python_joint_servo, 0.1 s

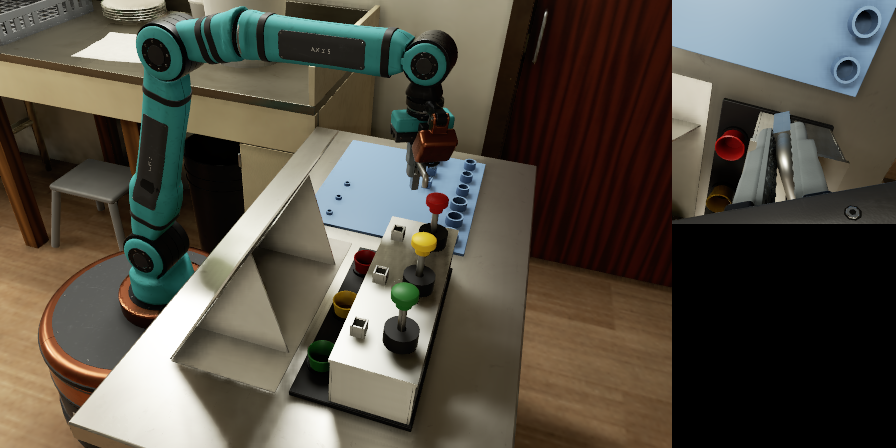R joints 37 10 79 -1 91 58, 616 -419 194, 0 -2 -100, 100 -9 0, 13. Base. Camera 191 -1305 748, 23 78 -58, 96 -26 3
arm.servo_j([0.642, 0.167, 1.372, -0.013, 1.589, 1.015])
arm.gripper.move(0.013)
base.move(0.000, 0.000, 0.000)

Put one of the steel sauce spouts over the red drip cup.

arm.servo_j([0.679, 0.176, 1.348, -0.015, 1.612, 1.405])
arm.gripper.move(0.000)
